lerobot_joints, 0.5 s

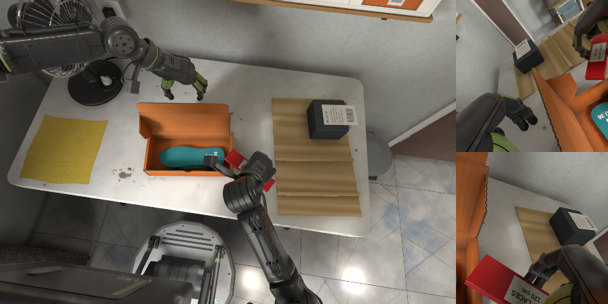R joints -2 29 -21 132 -4 -93 62, 385 -229 112, 8 10 -99, 86 -51 2, 37, tips 15 22 124, 23 74 125, 6 75 125, -10 42 56, -22 41 51. L joints 96 18 -109 75 120 -42 -33, 539 -23 228, 0 1 -100, -23 97 1, 62, tips 15 -8 124, 24 -86 125, 6 -86 126, -10 -40 66, -21 -40 60. Torso joints 454. Base. Camera 173 -187 809, 35 4 -94, 14 -99 1
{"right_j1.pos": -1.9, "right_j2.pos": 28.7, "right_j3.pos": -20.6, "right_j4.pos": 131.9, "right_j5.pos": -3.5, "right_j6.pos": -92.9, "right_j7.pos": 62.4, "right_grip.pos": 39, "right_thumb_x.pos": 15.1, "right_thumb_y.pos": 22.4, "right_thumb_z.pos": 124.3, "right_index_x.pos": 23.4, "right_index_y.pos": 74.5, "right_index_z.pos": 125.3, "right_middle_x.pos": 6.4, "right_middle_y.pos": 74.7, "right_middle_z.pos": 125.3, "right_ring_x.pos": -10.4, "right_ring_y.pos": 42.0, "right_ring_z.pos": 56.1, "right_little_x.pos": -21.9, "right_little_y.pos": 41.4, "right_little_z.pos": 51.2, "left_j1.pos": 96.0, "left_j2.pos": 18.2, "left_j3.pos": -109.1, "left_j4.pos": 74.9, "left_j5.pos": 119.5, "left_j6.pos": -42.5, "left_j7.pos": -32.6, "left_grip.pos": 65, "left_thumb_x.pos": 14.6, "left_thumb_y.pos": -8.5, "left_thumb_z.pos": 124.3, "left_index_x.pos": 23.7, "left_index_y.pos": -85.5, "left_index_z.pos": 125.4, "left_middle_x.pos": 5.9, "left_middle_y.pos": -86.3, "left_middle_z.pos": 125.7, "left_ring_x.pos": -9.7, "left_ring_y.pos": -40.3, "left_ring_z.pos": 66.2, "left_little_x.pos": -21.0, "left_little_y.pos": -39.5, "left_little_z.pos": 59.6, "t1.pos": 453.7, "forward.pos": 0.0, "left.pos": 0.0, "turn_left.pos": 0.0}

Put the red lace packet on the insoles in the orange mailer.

{"right_j1.pos": 9.4, "right_j2.pos": 21.7, "right_j3.pos": -34.9, "right_j4.pos": 127.2, "right_j5.pos": -1.1, "right_j6.pos": -91.7, "right_j7.pos": 51.1, "right_grip.pos": 24, "right_thumb_x.pos": 15.9, "right_thumb_y.pos": 33.5, "right_thumb_z.pos": 122.3, "right_index_x.pos": 23.6, "right_index_y.pos": 68.8, "right_index_z.pos": 124.5, "right_middle_x.pos": 6.2, "right_middle_y.pos": 69.5, "right_middle_z.pos": 124.2, "right_ring_x.pos": -10.6, "right_ring_y.pos": 42.2, "right_ring_z.pos": 55.9, "right_little_x.pos": -21.2, "right_little_y.pos": 40.6, "right_little_z.pos": 51.9, "left_j1.pos": 96.1, "left_j2.pos": 18.2, "left_j3.pos": -109.1, "left_j4.pos": 75.0, "left_j5.pos": 119.5, "left_j6.pos": -42.4, "left_j7.pos": -32.5, "left_grip.pos": 65, "left_thumb_x.pos": 14.7, "left_thumb_y.pos": -8.5, "left_thumb_z.pos": 124.3, "left_index_x.pos": 23.6, "left_index_y.pos": -85.7, "left_index_z.pos": 125.4, "left_middle_x.pos": 5.8, "left_middle_y.pos": -86.7, "left_middle_z.pos": 125.8, "left_ring_x.pos": -9.7, "left_ring_y.pos": -40.4, "left_ring_z.pos": 65.6, "left_little_x.pos": -21.2, "left_little_y.pos": -39.5, "left_little_z.pos": 59.3, "t1.pos": 453.5, "forward.pos": 0.0, "left.pos": 0.0, "turn_left.pos": 0.0}
